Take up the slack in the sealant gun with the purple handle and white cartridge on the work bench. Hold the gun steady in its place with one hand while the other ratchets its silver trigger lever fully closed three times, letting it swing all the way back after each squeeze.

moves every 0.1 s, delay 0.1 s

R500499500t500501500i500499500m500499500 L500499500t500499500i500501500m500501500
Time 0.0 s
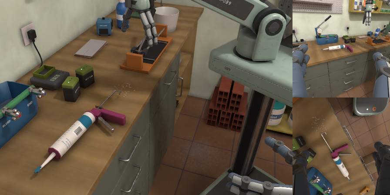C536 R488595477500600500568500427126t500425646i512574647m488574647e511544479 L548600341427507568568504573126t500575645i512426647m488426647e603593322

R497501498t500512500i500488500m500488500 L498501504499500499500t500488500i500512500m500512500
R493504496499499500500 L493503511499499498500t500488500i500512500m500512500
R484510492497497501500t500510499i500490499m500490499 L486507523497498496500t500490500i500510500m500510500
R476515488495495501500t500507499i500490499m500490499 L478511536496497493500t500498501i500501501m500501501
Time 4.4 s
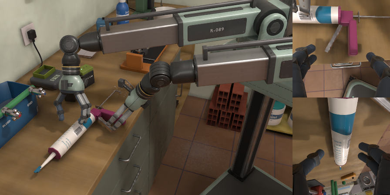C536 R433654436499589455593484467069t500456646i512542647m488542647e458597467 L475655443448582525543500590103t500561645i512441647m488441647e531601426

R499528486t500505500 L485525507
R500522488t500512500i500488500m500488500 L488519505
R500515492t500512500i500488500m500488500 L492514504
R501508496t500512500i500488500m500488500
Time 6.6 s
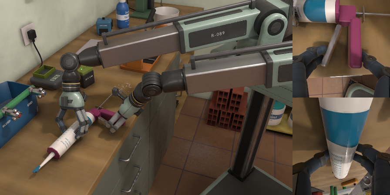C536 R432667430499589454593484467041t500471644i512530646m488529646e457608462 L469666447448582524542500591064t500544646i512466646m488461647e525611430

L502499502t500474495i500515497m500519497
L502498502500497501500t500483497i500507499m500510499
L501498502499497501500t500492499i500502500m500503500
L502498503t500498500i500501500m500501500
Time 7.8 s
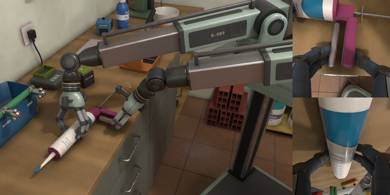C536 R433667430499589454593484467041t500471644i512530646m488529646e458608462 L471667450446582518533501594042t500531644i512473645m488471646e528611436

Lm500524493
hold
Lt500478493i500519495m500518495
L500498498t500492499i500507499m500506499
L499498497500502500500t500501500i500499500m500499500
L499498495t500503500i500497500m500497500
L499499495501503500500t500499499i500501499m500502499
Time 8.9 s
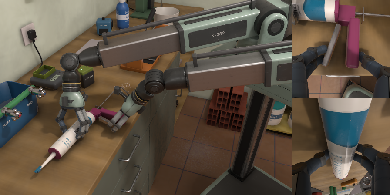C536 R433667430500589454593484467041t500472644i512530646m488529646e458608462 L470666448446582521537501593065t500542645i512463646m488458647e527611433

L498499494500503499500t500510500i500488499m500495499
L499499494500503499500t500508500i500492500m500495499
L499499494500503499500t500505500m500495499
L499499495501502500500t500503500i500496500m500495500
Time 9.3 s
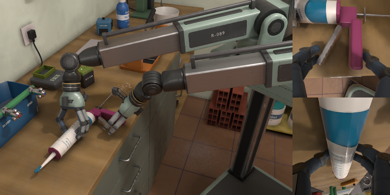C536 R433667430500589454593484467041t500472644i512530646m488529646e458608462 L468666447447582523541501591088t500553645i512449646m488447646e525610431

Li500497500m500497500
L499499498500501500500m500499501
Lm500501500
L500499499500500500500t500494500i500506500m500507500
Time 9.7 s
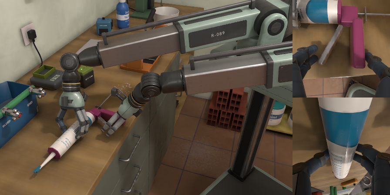C536 R433667430499589454593484467041t500472644i512530646m488529646e457608462 L468666446448582525543500590094t500555645i512446646m488444646e524611429

L502499501500499500500m500506500
L503499502500498500500t500496500i500506500m500506500
L504499503500498500500t500502500i500506500m500506500
L504499503500497500500t500497501m500507501
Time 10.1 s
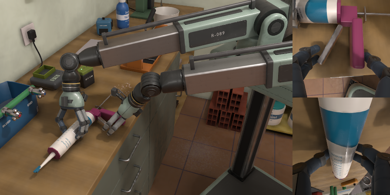C536 R433667430499589454593484467041t500472644i512530646m488529646e457608462 L468666446448582524542500591085t500552645i512451646m488449646e524610430

L504499504500497500500t500483500i500513500m500516500
L504499504500497500500t500477499i500515500m500520500
L504499504500497500500t500473496i500519498m500526498
L504499503500497500500t500473495i500518497m500524497
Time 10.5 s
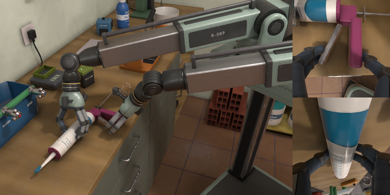C536 R433667430499589454593484467041t500471644i512530646m488529646e458608462 L469666447447582522539500592072t500545646i512460646m488454647e526610432

L503499503500497500500t500469492i500524494m500529494
L502499503500497500500t500467490i500525494m500528494
L502498503t500468490i500524495m500525495
L502498503500499501500t500470490m500519496
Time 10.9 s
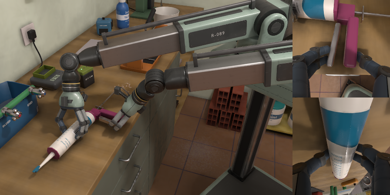C536 R432667430499589454593484467041t500471644i512530646m488529646e457608462 L471667449447582520535500594045t500534645i512473644m488471645e527611434

L502498504500499501500t500471490i500519495
L502498504i500520494m500519495
hold
hold
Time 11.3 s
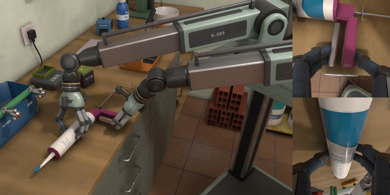C536 R433667430499589454593484467041t500471644i512530646m488529646e458608462 L471667450446582519533501594042t500532645i512473645m488472645e529611436

hold
L500498499t500478494i500516496m500515497
L499498497500502500500t500493498i500506499m500505499
L498498495500503500500t500501500i500499500m500499500
L498498495500503500500
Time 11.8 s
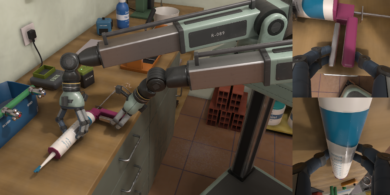C536 R433667430499589454593484467041t500471644i512530646m488529646e457608463 L471667450446582518533501594043t500532645i512473645m488472646e528611436

L498498495501504500500t500499500i500500499m500501500
L498499495501504500500t500499499i500500499m500502499
L498499495501504500500t500507500i500488500m500493500
L498499495500503500500t500506500i500488500
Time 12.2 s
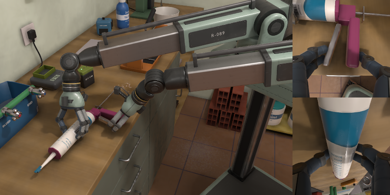C536 R433667430500589454593484467041t500472644i512530646m488529646e458608462 L470666448446582521537500593062t500542645i512465646m488461647e527611433

L498499495500503500500t500510500i500484500m500492500
L498499495500503500500t500509500i500490500m500494500
L498499495500503499500t500508500m500493499
L499499495500502499500t500504500i500496500m500493499
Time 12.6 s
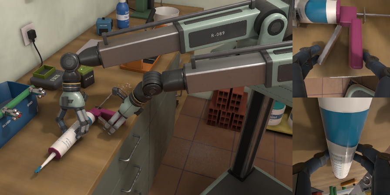C536 R433667430500589454593484467041t500472644i512530646m488529646e458608462 L468666447447582523541501591088t500553645i512449646m488448647e525611431

L499499496t500501500m500496500
L500499497500501500500m500500501
hold
Lt500494500i500505500m500506500
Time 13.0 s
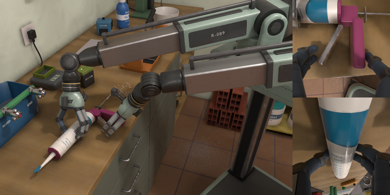C536 R433667430499589454593484467041t500471644i512530646m488529646e457608462 L468666446448582524543500590095t500556645i512446646m488442646e524610429

L501499501500499500500
L503499502500498500500t500496500i500505500m500509500
L503499503500497500500t500502500i500505500m500505500
L504499503500497500500i500505500m500501500
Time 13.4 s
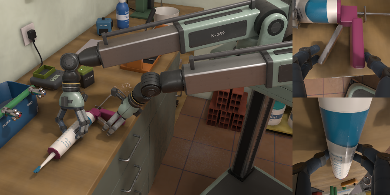C536 R433667430499589454593484467041t500471644i512530646m488529646e457608462 L468666446448582524543500590086t500552645i512450646m488449646e524610430

L504499504500497500500i500505500
Rt500528490i500475492 L505499504500497500500i500505500m500501500
L505499504500497500500i500505500m500501500
L505499504501497500500t500494500i500503500m500504500
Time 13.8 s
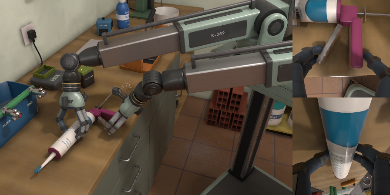C536 R433667430500589454593484467041t500472644i512530646m488529646e458608462 L469666447447582522539501592087t500555645i512455646m488447646e526610432

L504499505501497500500t500483500i500511500m500512501
L504499505500497500500t500478499i500515499m500517500
L504500505500497500500t500474496i500521497m500523499
L504500505500497500500t500474495i500524496m500524498
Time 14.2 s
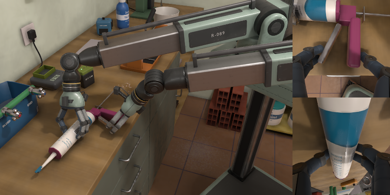C536 R433667430500589454593484467041t500471645i512529646m488529646e458608462 L470666448446582521537500593074t500545646i512457647m488450647e527610433

L504499505m500520498
L503499504500499500500t500469490i500529493m500526495
Lt500470490i500529493m500524495
Lt500471489i500529492m500522495
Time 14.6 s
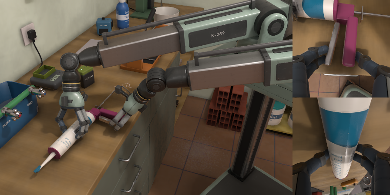C536 R433667430499589454593484467041t500471645i512529646m488529646e458608462 L471666450446582519533500594048t500532645i512469645m488466646e529611436

L500498500t500471490i500527493m500519496
Lt500471489
hold
Lt500478493i500521495m500515497
L499498499t500492498i500507499m500505499
L498498497500503500500t500501500i500499500m500499500
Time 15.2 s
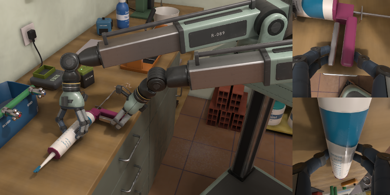C536 R433667430499589454593484467041t500471645i512529646m488529646e458608462 L471666450446582518532500595043t500530644i512472646m488470646e529611436

L498499495t500503500i500497500m500497500
L498499495500504500500t500498499i500501499m500502499
L498499495500504500500t500497499i500502499m500504499
L498499495500504500500t500505500i500493500m500497500
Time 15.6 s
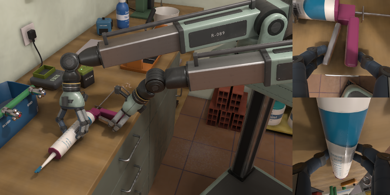C536 R433667430499589454593484467041t500471645i512529646m488529646e458608462 L470666449446582520535500594061t500539645i512464646m488460647e528611435

L498499495500503500500t500507500i500490500m500495500
L498499495500503500500t500506500i500490500m500496500
L498499495500503500500t500508500i500489499m500496499
L498499494500503500500t500510500i500493500m500495500
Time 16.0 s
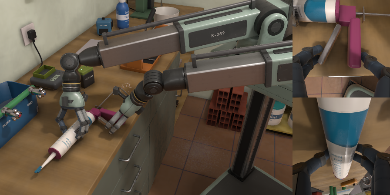C536 R433667430499589454593484467041t500471645i512529646m488529646e458608462 L469666447447582522540501592079t500547645i512454646m488450647e526611432

L498499494500503500500i500495500m500495500
L498499495t500504500i500496500m500495500
L498499496500502500500t500503500i500495500m500497500
Lm500499500
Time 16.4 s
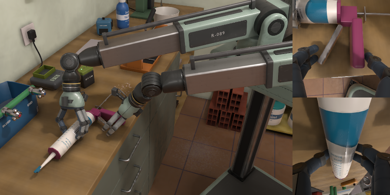C536 R433667430499589454593484467041t500471645i512529646m488529646e458608462 L468666446447582524542501591093t500556645i512447646m488444646e525611430

hold
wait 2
Rt500522493i500481495m500482496 Lt500505500i500495500m500496500
Rt500508498i500493499m500494499 L503497499t500510500i500488500m500489500
Rt500499500i500501500m500501500 L505493498t500510500
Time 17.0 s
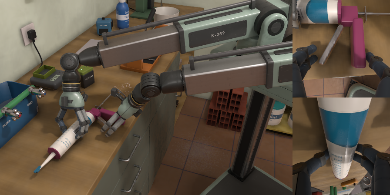C536 R433667430499589454593484467041t500471645i512529646m488529646e458608462 L468666446448582525543501590100t500559645i512442646m488442646e524611429

Rt500497500i500503500m500503500 L508488496
R500497500t500499500i500501500m500501500 L511482494
R501487503t500498500i500502500m500502500 L515476492
R501474508t500494500i500505500m500506500 L518471491
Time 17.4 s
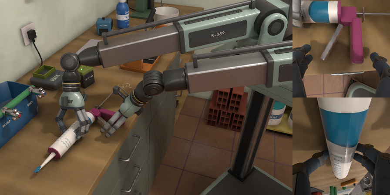C536 R433667430499589454593484467046t500468645i512532646m488531646e458608462 L470663445448582525543501590120t500569645i512432646m488432646e527608428

R501461515t500482500i500520499m500518500 L520468490
R502453520t500477500i500523500m500523500 L521466490
R502449523t500482500m500518500 L521467490
R502449524i500508500 L520468490
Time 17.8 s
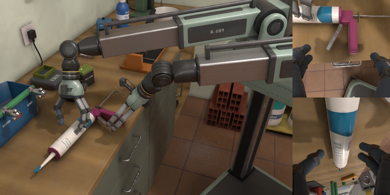C536 R433657434499589454593484467069t500457645i512543647m488542647e458598466 L476654442448582525543501590120t500569645i512432646m488432646e533599426

R501456521 L517473491
R501465517 L513480493
R501479510 L508488496
hold
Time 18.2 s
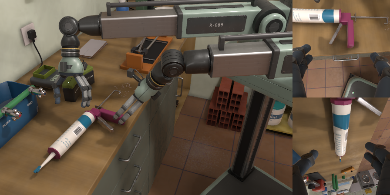C536 R433641442499589454593484467095t500444645i512556647m488555646e459585473 L482644439448582525543501590120t500569645i512432646m488432646e540591423

R500497500 L501498499
hold
hold
hold
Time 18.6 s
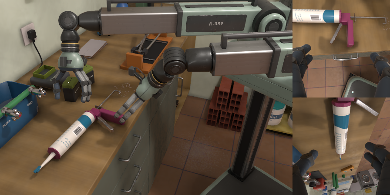C536 R433637444499589454593484467095t500443645i512556647m488556646e458583474 L483642438448582525543501590120t500569645i512432646m488432646e540590423

hold
hold
hold
hold
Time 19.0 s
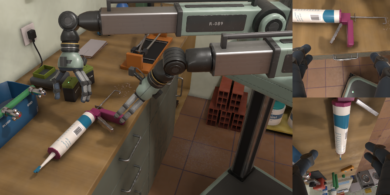C536 R433637444499589454593484467095t500443645i512556647m488556646e458583474 L483642438448582525543501590120t500569645i512432646m488432646e540590423

hold
hold
hold
hold
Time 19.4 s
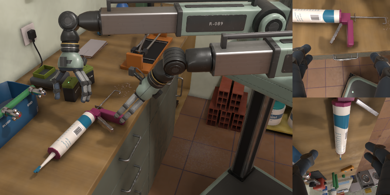C536 R433637444499589454593484467095t500443645i512556647m488556646e458583474 L483642438448582525543501590120t500569645i512432646m488432646e540590423

done
